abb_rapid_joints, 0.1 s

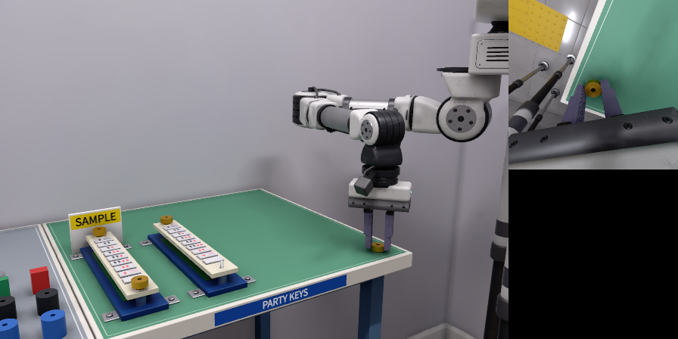R joints 6 91 -90 140 -89 89 42, 373 279 839, -1 0 -100, 100 4 -1, 24. Torso joints 581. Base. Camera 239 1177 1186, 39 -89 -22, -92 -40 -1
MoveAbsJ [6.1,90.6,-89.9,140.3,-88.9,89.1,42.0], vmax, fine, tool0;
g_MoveTo 24.3;
Set_torso [581.0];
Set_base [0.0,0.0,0.0];

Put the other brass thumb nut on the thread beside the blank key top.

MoveAbsJ [6.2,91.0,-86.2,139.9,-85.7,91.2,37.5], vmax, fine, tool0;
g_MoveTo 16.5;
Set_torso [582.7];
Set_base [0.0,-0.2,0.0];
